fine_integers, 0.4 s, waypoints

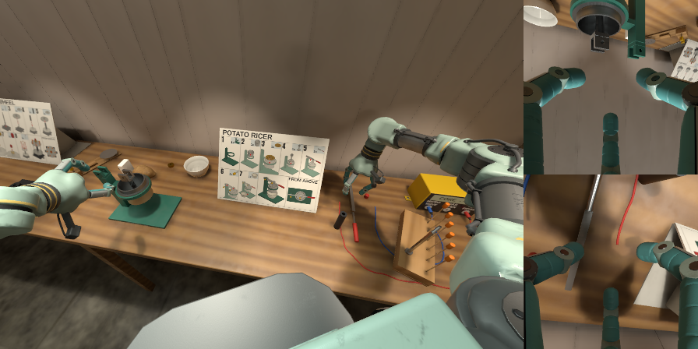R 474 -500 110, -8 16 -98, 63 77 7, 59, tips 0 -38 147, 32 19 147, -32 19 147. L 563 303 307, 81 1 -58, -32 85 -42, 58, tips 0 37 147, 32 -18 147, -32 -19 147. Base. Head -17 45. Camera 103 -25 688, 67 -21 -71, -29 -96 0
47427,-50033,11016,-10022,-28310,-1851,5917,0,-3815,14678,3222,1863,14686,-3228,1885,14689,56313,30262,30685,-6095,21213,-2935,5795,0,3694,14712,3178,-1836,14680,-3219,-1879,14713,0,0,0,-2979,7900

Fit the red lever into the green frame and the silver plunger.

47463,-53305,5582,-7583,-28713,-735,5920,0,-3803,14721,3257,1875,14693,-3263,1895,14696,56325,30269,30676,-6105,21208,-2955,5819,0,3666,14706,3177,-1839,14669,-3163,-1863,14706,1,11,0,-2976,7900
